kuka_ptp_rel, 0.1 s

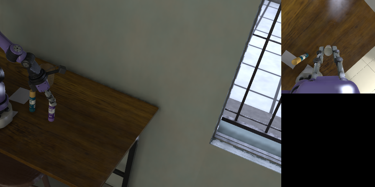R joints 52 -23 140 -28 43 148, 209 -110 153, 44 1 -90, 4 -100 1, 23. Camera -65 -1358 1134, 38 73 -57, 92 -34 17

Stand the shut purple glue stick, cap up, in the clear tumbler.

PTP_REL {A1 -2.80, A2 -2.02, A3 0.34, A4 -1.73, A5 1.40, A6 1.26}
GRIP(1.0)
